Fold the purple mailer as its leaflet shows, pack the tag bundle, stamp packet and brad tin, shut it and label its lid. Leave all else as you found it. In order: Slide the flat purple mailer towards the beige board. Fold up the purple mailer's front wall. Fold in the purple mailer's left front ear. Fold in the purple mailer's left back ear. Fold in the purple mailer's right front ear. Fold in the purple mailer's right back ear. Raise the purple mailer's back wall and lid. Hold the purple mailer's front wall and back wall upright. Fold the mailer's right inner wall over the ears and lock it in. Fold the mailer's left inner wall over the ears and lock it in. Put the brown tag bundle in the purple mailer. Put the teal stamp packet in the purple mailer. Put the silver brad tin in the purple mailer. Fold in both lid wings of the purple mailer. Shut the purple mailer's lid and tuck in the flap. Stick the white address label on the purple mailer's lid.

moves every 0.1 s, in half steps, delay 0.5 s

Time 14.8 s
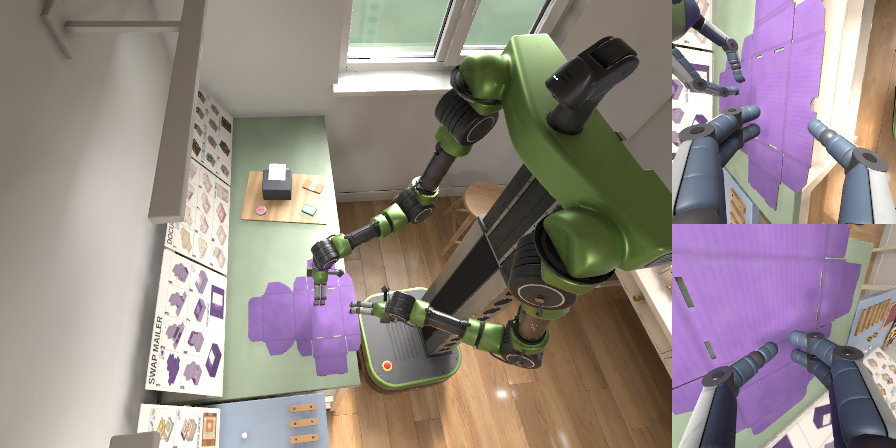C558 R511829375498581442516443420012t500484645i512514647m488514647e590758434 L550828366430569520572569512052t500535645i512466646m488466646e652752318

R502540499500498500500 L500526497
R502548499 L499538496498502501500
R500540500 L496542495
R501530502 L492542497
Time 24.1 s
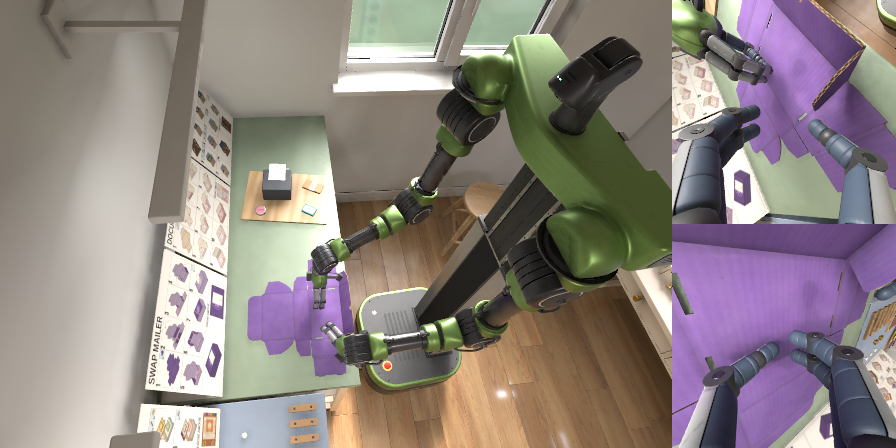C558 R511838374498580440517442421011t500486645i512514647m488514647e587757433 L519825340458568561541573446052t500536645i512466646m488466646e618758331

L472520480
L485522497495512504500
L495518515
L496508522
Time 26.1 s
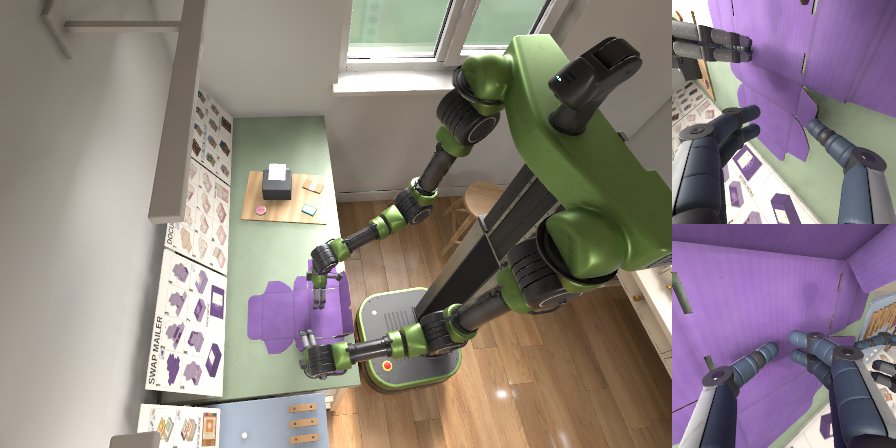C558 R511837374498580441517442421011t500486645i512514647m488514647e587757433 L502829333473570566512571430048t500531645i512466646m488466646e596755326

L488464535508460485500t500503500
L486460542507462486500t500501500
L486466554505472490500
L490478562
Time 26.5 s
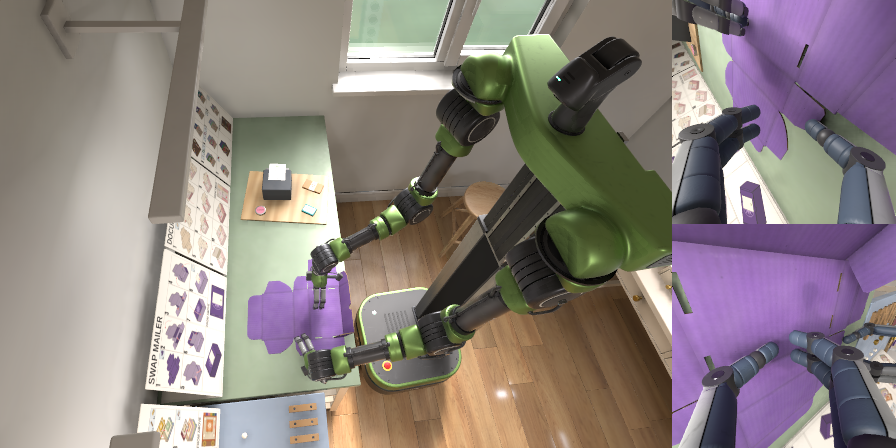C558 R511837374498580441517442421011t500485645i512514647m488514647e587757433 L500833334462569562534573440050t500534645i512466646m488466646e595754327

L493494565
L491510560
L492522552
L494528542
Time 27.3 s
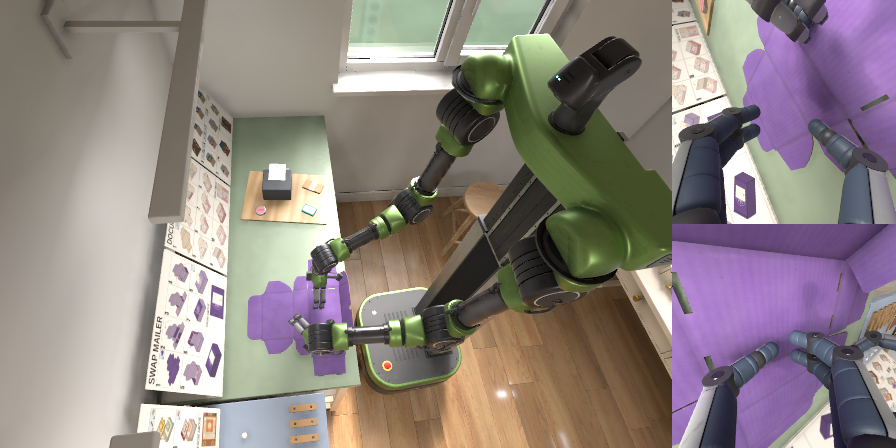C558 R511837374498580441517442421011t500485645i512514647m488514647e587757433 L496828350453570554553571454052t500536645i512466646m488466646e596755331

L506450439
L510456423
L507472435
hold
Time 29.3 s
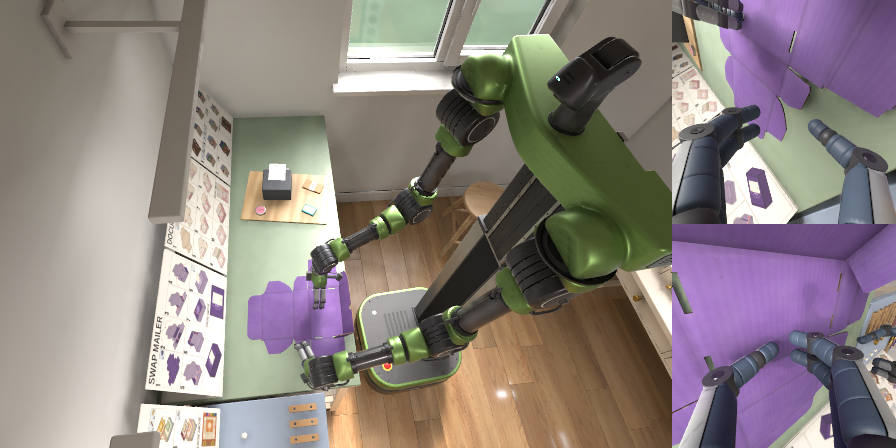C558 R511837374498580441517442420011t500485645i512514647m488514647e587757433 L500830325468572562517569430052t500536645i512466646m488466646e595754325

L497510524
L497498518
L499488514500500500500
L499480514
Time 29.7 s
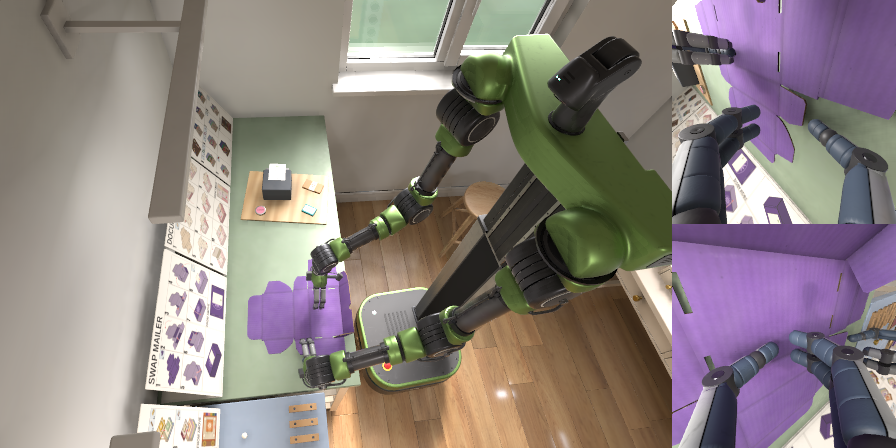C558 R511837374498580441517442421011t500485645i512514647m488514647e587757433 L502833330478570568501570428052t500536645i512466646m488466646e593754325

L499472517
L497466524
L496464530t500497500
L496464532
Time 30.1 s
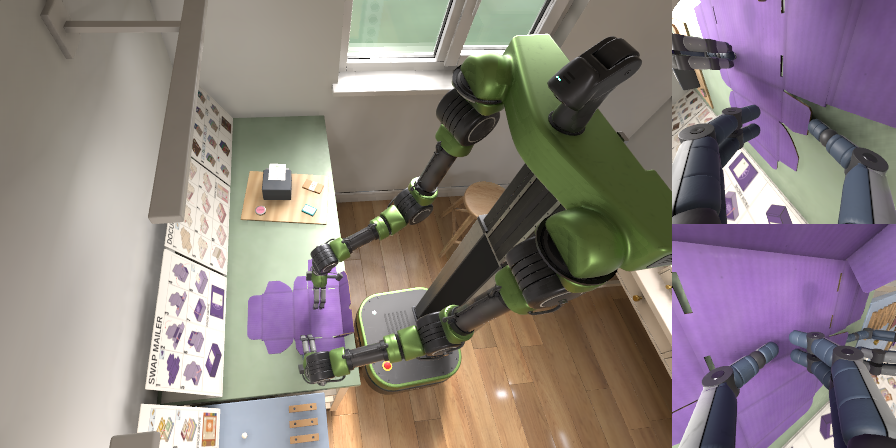C558 R511837374498580441517442420011t500485645i512514647m488514647e587757433 L502834333478570568501570428054t500537645i512466646m488466646e593754326

L495472525502498499500
L497500487503486495500t500498500
L498528449506474492500
L497548447508464488500t500498500
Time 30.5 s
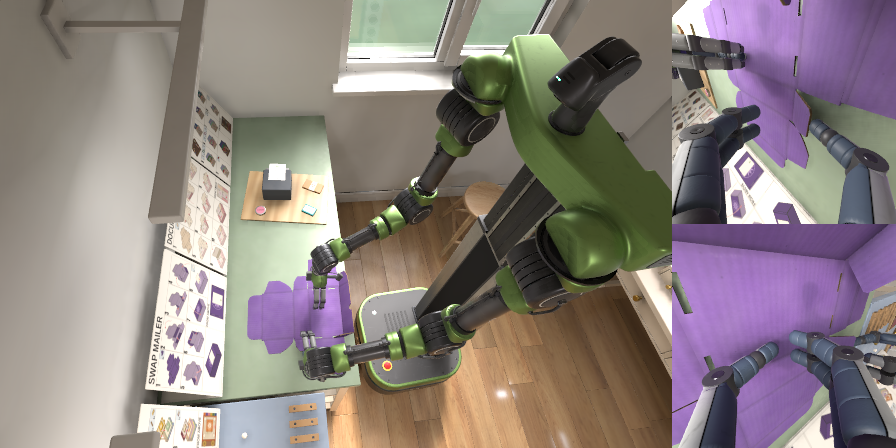C558 R511837374498580441517442420011t500485645i512514647m488514647e587757433 L502828336478570568501570428053t500537645i512466646m488466646e595755327

L493550474508460488500t500499500
L491536505507458486500t500501500
L489516520507458486500
L488492526507458486500
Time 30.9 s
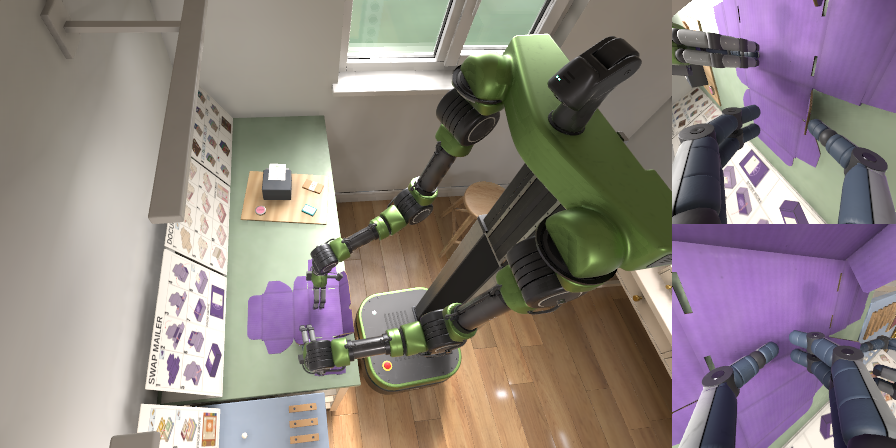C558 R511837374498580440517442421011t500485645i512514647m488514647e587757433 L502827336476570567507571430052t500535646i512466646m488466646e596755327

L488476526507460486500
L488464535507460486500
L489460542508462488500
L489466555506472492500
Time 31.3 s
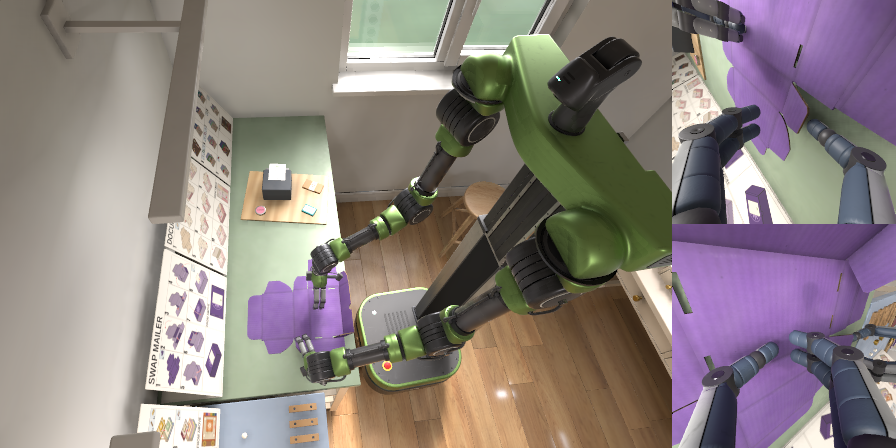C558 R511837374498580441517442420011t500485645i512514647m488514647e587757433 L500833333466569565525573436051t500535646i512466646m488466646e594754326

Rt500467505 L488478563
L491494566
L493510562502500499500
L493522553
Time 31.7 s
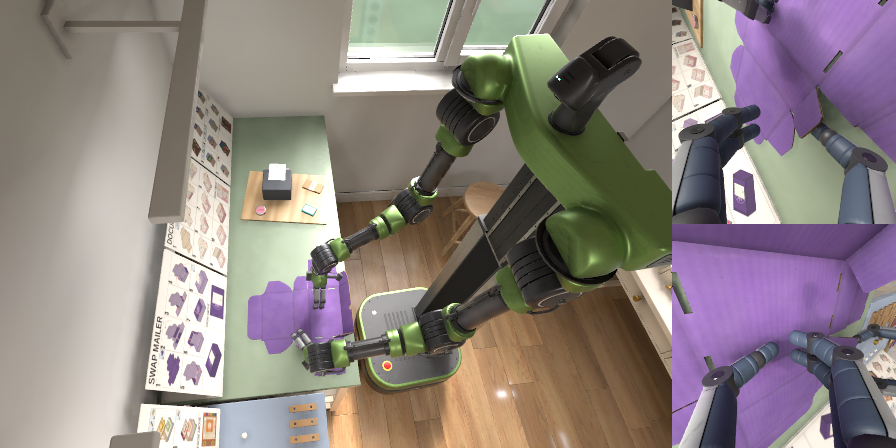C558 R511837374498580441517442421011t500485645i512514647m488514647e587757433 L498829338456569557547572449053t500536646i512466646m488466646e596755328

L495530544t500498500
L496528532
L497520518
L499492496
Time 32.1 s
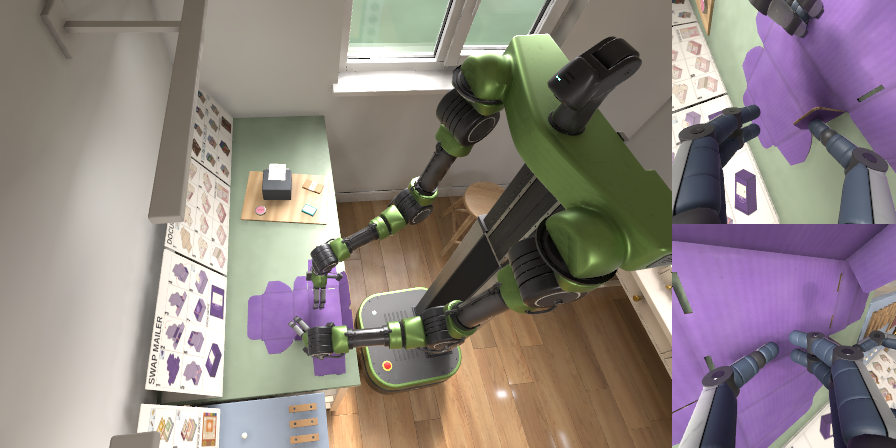C558 R511837374498580441517442421011t500485645i512514647m488514647e587757433 L497826347454570555552572453053t500536646i512466646m488466646e597755330

L502462472
L506450439
L510456423
L507472435t500501500
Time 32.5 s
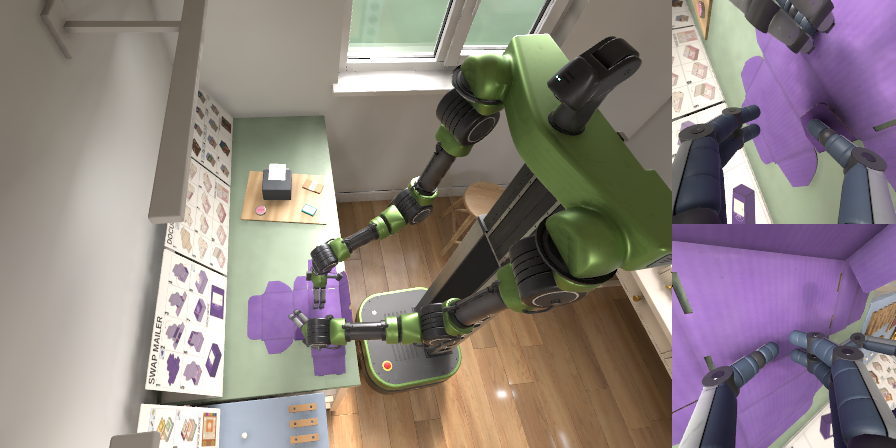C558 R511837374498580441517442421011t500485645i512514647m488514647e587757433 L496830354454569555552572453051t500535646i512466646m488466646e595755332

hold
L501496489
hold
hold
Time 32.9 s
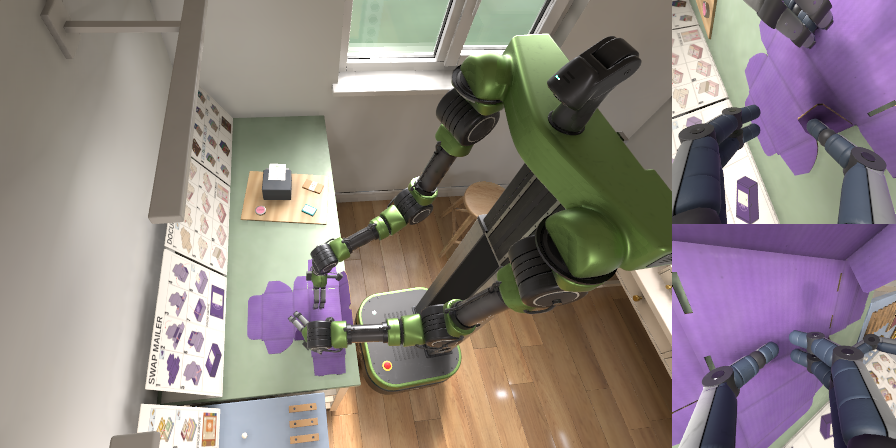C558 R511837374498580440517442421011t500485645i512514647m488514647e587757433 L497824347454569555552572453051t500534646i512466646m488466646e597755330

R508494506t500462503i500505500m500505500 L507486486497504500500t500496500i500504500m500504500
R509468513503502497500t500454501i500513500m500513500 L517474480494510500500t500488500i500512500m500512500
R515454548510514496500t500450497i500519500m500519500 L535468501486524499500t500488500
R522456589516530494500 L553474539476540500500t500488500i500512500m500512500
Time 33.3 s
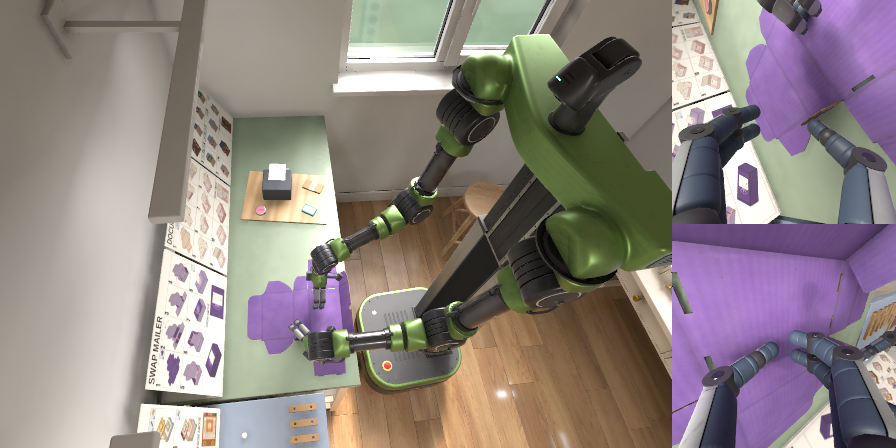C558 R511837374498580441517442421011t500485645i512514647m488514647e587757433 L497823342454569556552572454052t500535646i512466646m488466646e598755329

R533468627519544489500t500475496 L563496575467552505500t500495500i500504500m500504500
R545476644517554483500t500494498 L569520591467560510500t500493498i500505499m500505499
R566478644508558472500t500520502 L566538591473562515500t500497500i500503500m500503500
R587478631495560467500t500527502 L559546581482562516500t500496500i500504500m500504500
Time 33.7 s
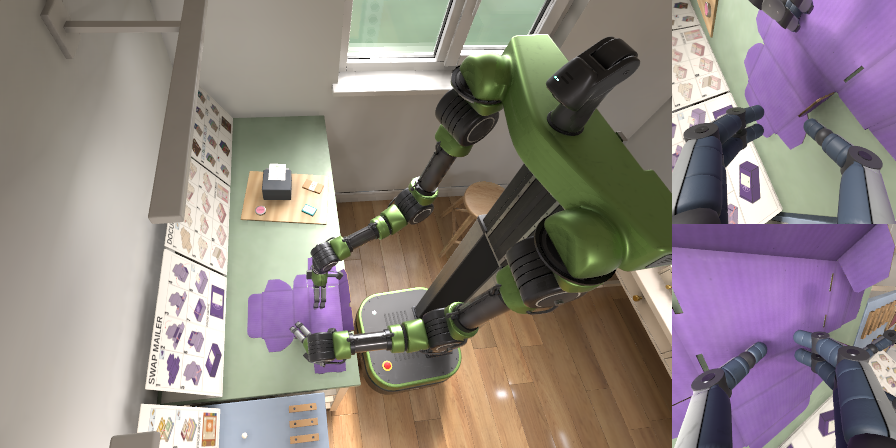C558 R511833376498582442515443419049t500458647i512525647m488525647e589758434 L499820340457571556550570449034t500526646i512475646m488475646e600756329

R606470601475556477500t500524501 L549556563491552514500i500503501m500503501
R614468570459552493500 L536564545494540508500t500495498i500503499m500503499
R590486533458546513500 L522566526497524505500t500487494i500510496m500510496
R556512504466538524500 L513562512t500498499i500502499m500502499
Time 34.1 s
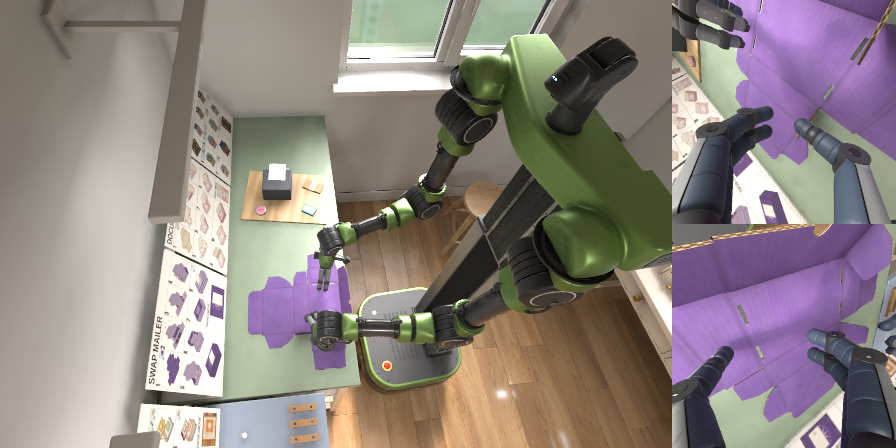C558 R517829395491587451491450414080t500436644i512534647m488534647e598758439 L509820351470579554530561427021t500518645i512481646m488481646e605757332

R517540483479526521500t500501500 L505552503t500495499i500505499m500505499
R495554473488514513500 L500540497t500507503i500495502m500495502
R486544459 L499530496t500501501i500500501m500500501
R487522448 L500524494t500506503i500497502m500497502
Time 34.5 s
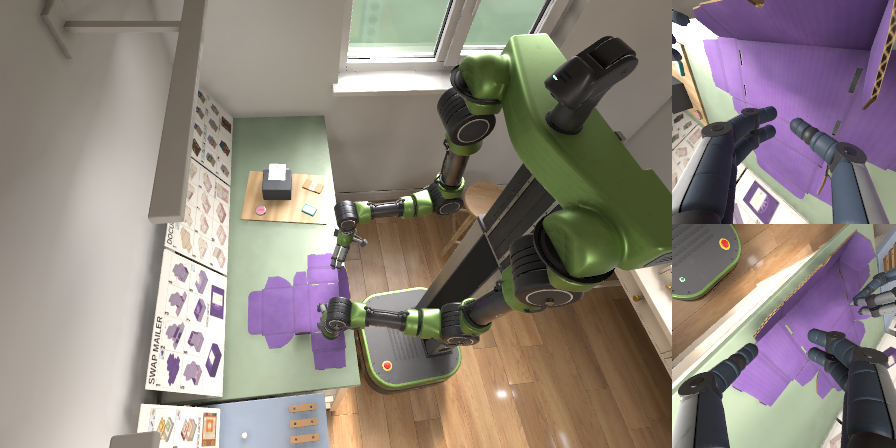C558 R535824412481578440458438433053t500463645i512534647m488534647e623756443 L517831362481581556502557418008t500511643i512486645m488486645e611758333

R479498455501500502500 Lt500506503
R465482469 L504512499t500511505
R452472475 Lt500514505
R447472469 Lt500516506
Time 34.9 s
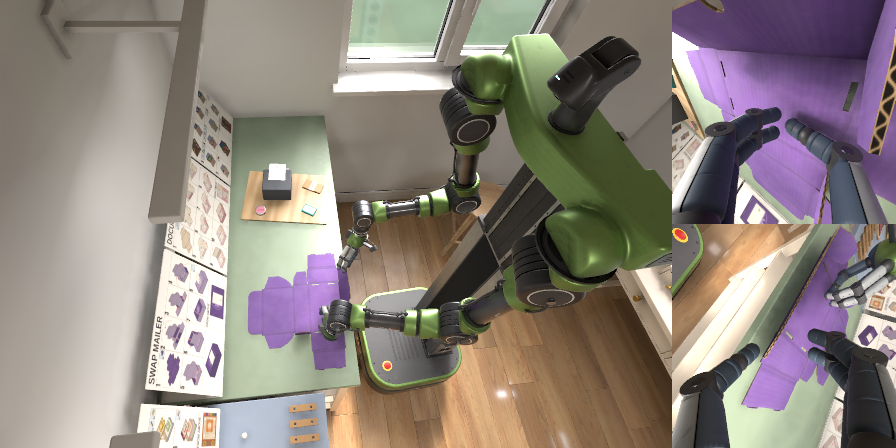C558 R536831408466569436458428444053t500464645i512534647m488534647e629754444 L518839362481581556500557418006t500510643i512487645m488487645e609758334

R452474457 Lt500518506
R460480448t500503500 Lt500520507
R476486442 Lt500521507
R489492438t500507500 Lt500523507
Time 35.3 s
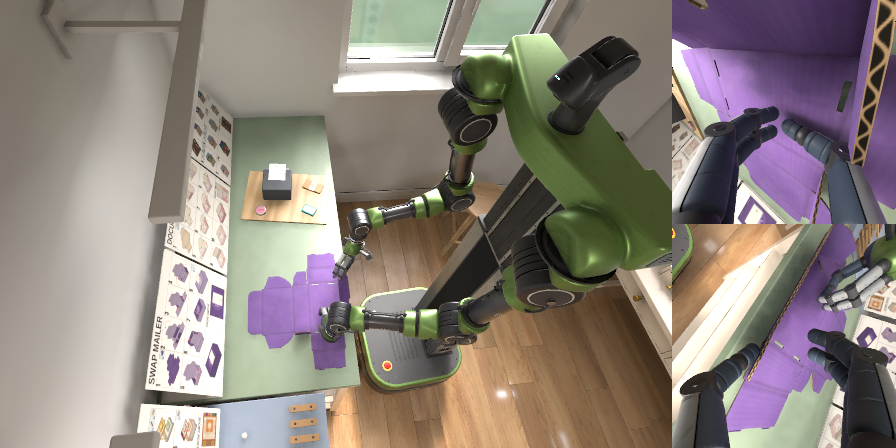C558 R532830402466569437458428444053t500464645i512534647m488534647e625755446 L517839361481581556500557418003t500506642i512486647m488486647e609757334

R507502441t500507500 Lt500525507
R518508447 Lt500526508
R524514458 Lt500528508
R526518466 Lt500529508
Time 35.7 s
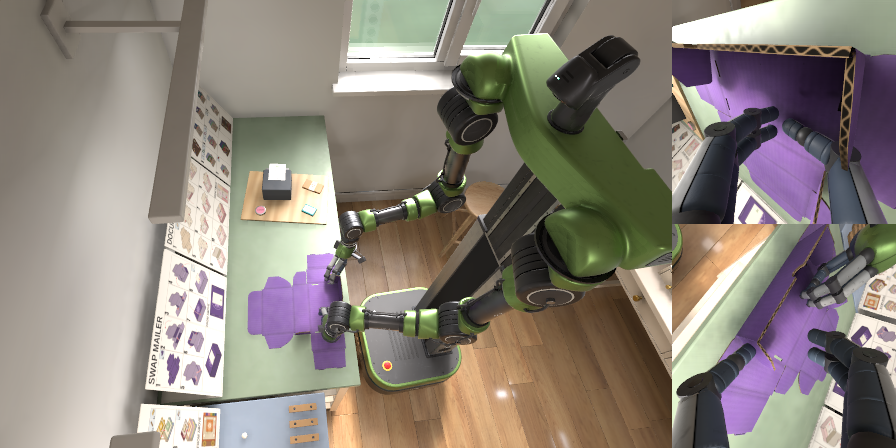C558 R524826394466570437458429444056t500461646i512534647m488534647e616757445 L517839362481581556500557418004t500507642i512486647m488486647e609758334

R524518476t500499500 Lt500531507
R518514484 Lt500532507
R498492501t500498500 Lt500533507
R477468522 Lt500534507
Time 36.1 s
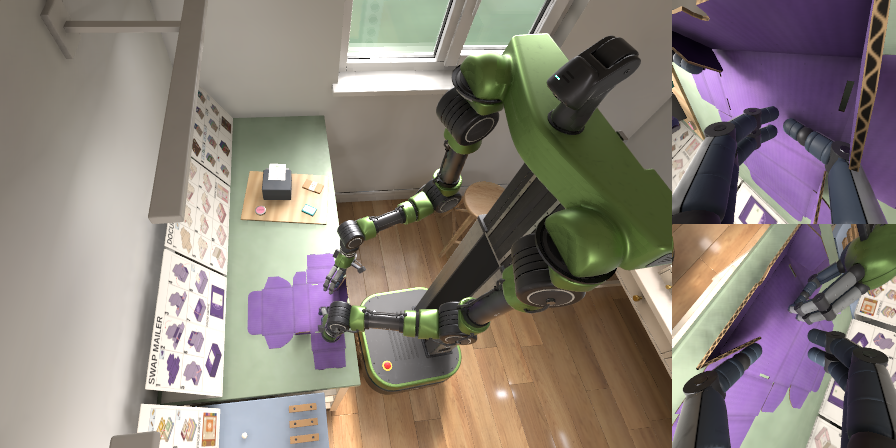C558 R525826385466569437458428444049t500467646i512534647m488534647e613757446 L517839362481581556500557418005t500508643i512486647m488486647e609757334

R465452560t500498500 Lt500535507
R466450585 Lt500536506
R478466575 Lt500537506
Lt500538506
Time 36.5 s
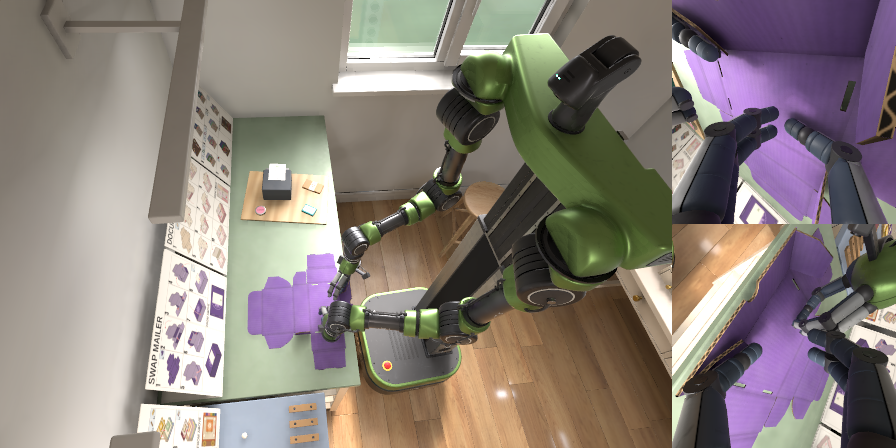C558 R529828382466569437458428444050t500467646i512534647m488534647e614757447 L517839362481580556500557418007t500509643i512486647m488486647e609758334

R496494514
hold
hold
hold
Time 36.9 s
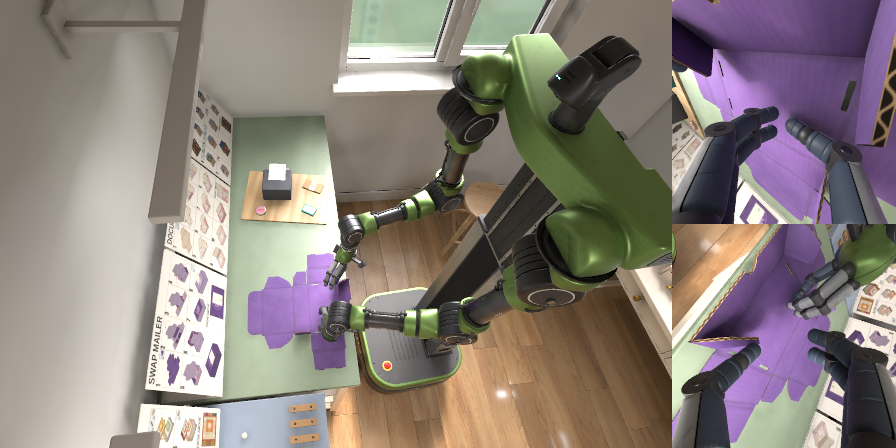C558 R524821394466569436458428444052t500465646i512534647m488534647e616757445 L517838362481580556500557418008t500511644i512486647m488486647e609758334

hold
R497500497
R493502495
R492504494
hold
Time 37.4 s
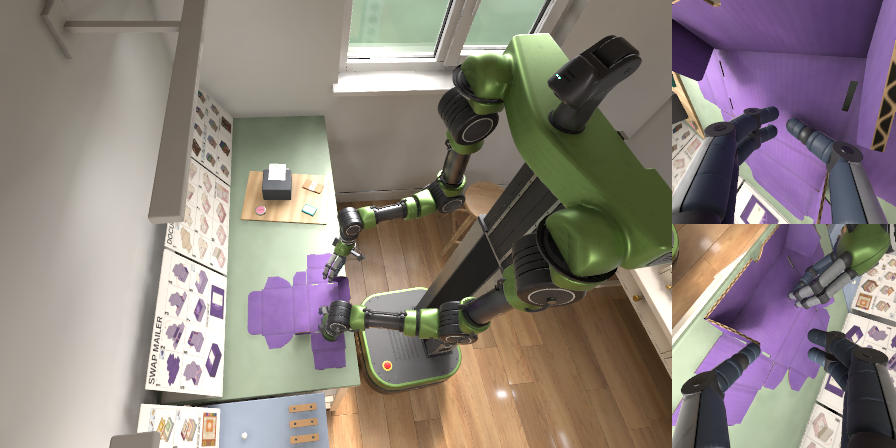C558 R524820396466569436458428444052t500465646i512534647m488534647e617757445 L517838362481580556500557418008t500511644i512486647m488486647e609758334

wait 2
R469514498500484506500
R438528498501466513500
R408540503503450519500
R396544511506442522500
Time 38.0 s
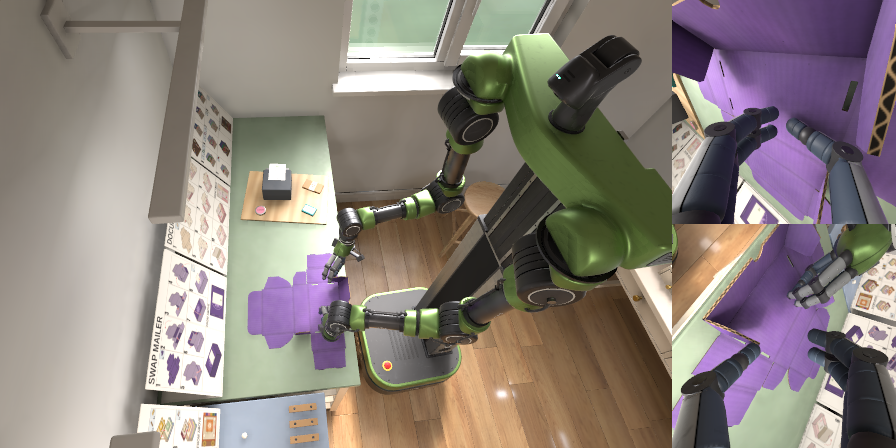C558 R523820395466569436458428444052t500465646i512534647m488534647e616757445 L517838362481580556500557418008t500511644i512486647m488486647e609758334

R399542521508440522500
R409538529510444521500
R423530533511452519500
R437524531510460515500
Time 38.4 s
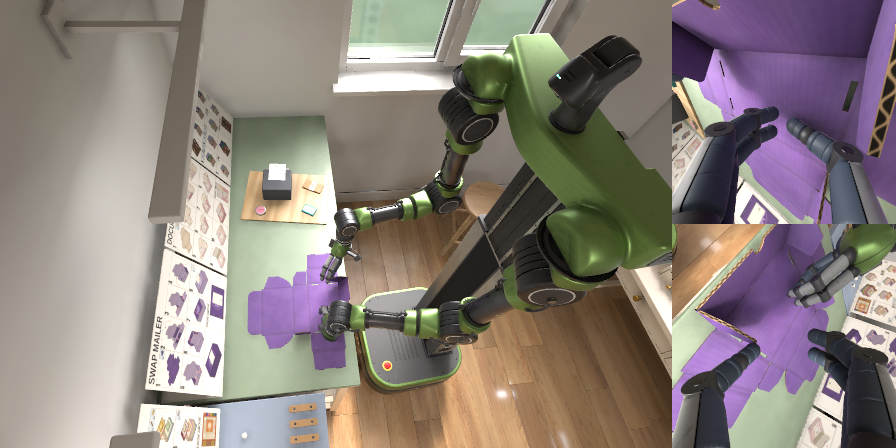C558 R517823395470568433468426440052t500465646i512534647m488534647e608758442 L517838362481580556500557418008t500511644i512486647m488486647e609758334

R461522516506474510500
R482524497
R497520484
R500510476
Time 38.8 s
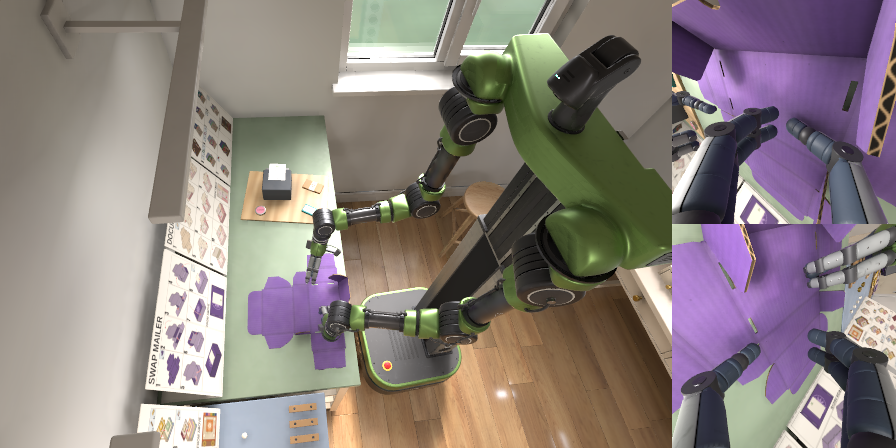C558 R502830399486568428499427432052t500465646i512534647m488534647e590758439 L517838362481580556500557418008t500511644i512486647m488486647e609758334

R503500479
R503490482t500496501
R501482486t500496501
R501472486t500496500
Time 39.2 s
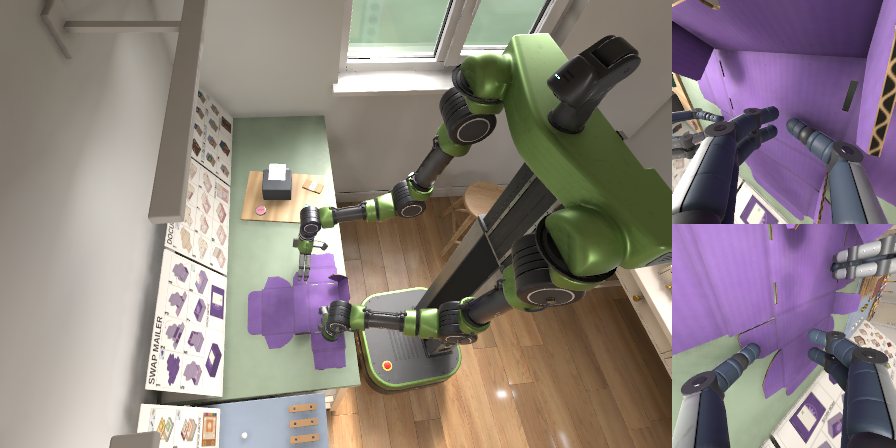C558 R495834401493569428513429431050t500466645i512534647m488534647e583757438 L517838362481580556500557418008t500511644i512486647m488486647e609758334

R501466480t500499500
R502464475t500501500
R502466469
R502474475502502499500
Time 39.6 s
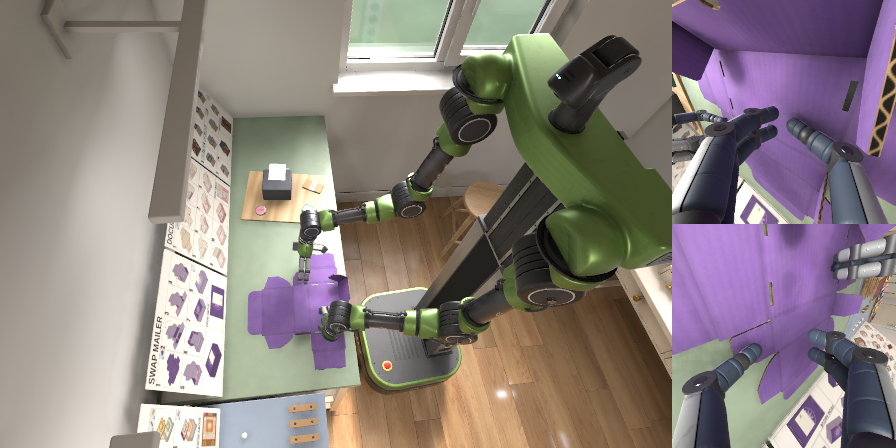C558 R496833399492570429513430430052t500465646i512534647m488534647e584757438 L517838362481580556500557418008t500511644i512486647m488486647e609758334

R494500511499514496500
R488528547496526490500
R485548550495536485500 L503520495499500498500
R487550522495540485500
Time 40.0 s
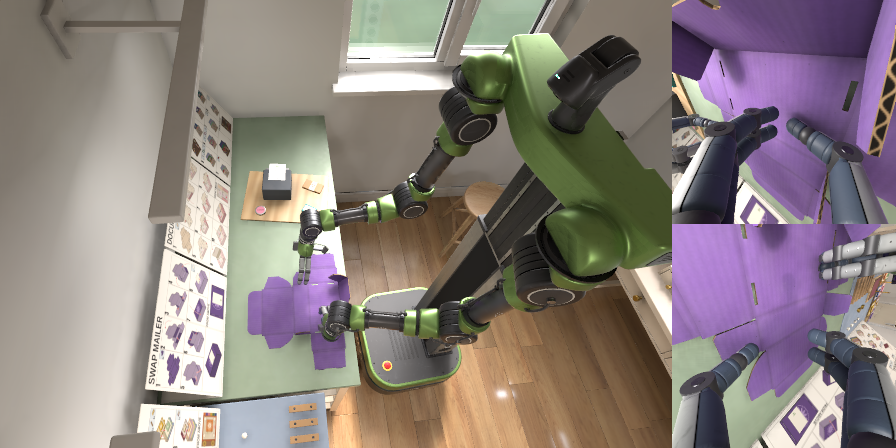C558 R496828396492570429513430430053t500464646i512534647m488534647e585757437 L517838362481580556500557418008t500511644i512486647m488486647e609758334

R491536492495542485500
R492518475495542485500
R492494472495542485500
R495478470497540484500
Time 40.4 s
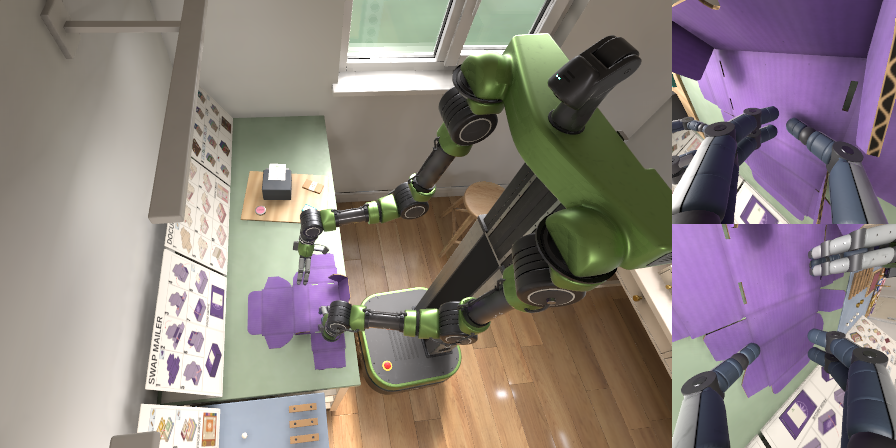C558 R495828398488569429505429430052t500464646i512534647m488534647e585757438 L517838362481580556500558418008t500511644i512486647m488486647e609758334

R495466464497540484500
R496460456495538485500
R498468443496528490500
R503478436
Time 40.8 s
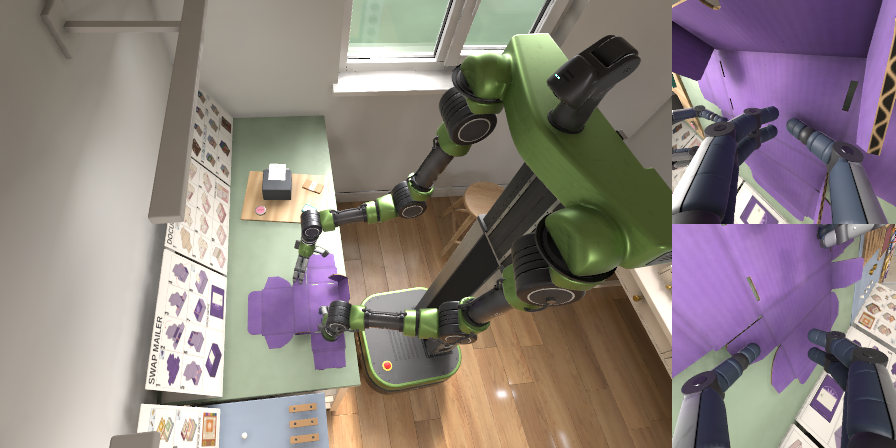C558 R493833398477568431482427434052t500465646i512534647m488534647e584757438 L517838362481580557500558418008t500511644i512486647m488486647e609758334

R505494435
R504510438
R504522446
R503530455
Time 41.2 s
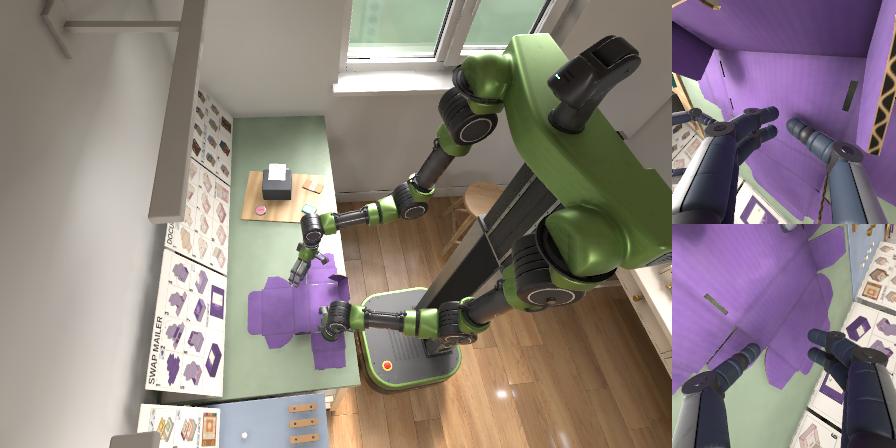C558 R492828392467569436462428442052t500465646i512534647m488534647e585757437 L517838362481580557500558418008t500511644i512486647m488486647e609758334

R504530468
hold
R498490504
R495462528
